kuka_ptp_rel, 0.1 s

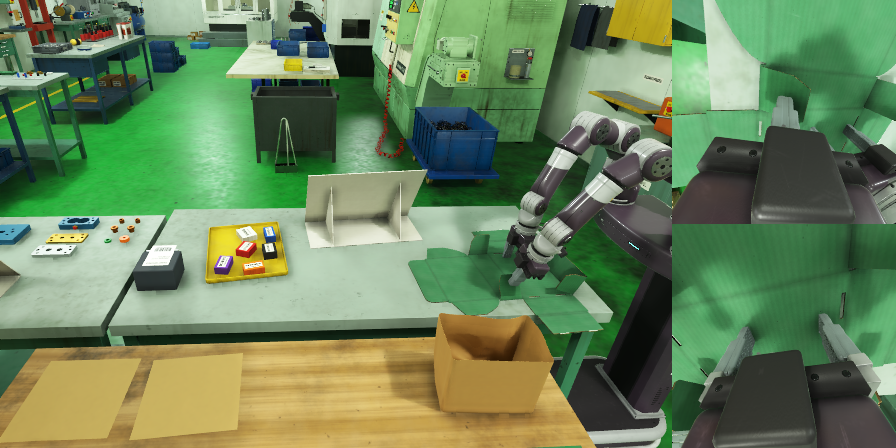R joints -21 35 27 90 -3 24 21, 451 -42 866, 7 0 -100, 6 -100 0, 94. L joints -3 32 30 85 38 26 -29, 523 107 900, 20 -28 -94, 1 -96 29, 0. Torso joints 716. Base. Camera 1157 1140 1695, -7 -87 -49, -100 7 2

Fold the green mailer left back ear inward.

R: GRIP(94.0)
L: PTP_REL {A1 -2.74, A2 2.70, A3 -3.08, A4 0.93, A5 -11.53, A6 -1.63, A7 13.22}
L: GRIP(0.3)
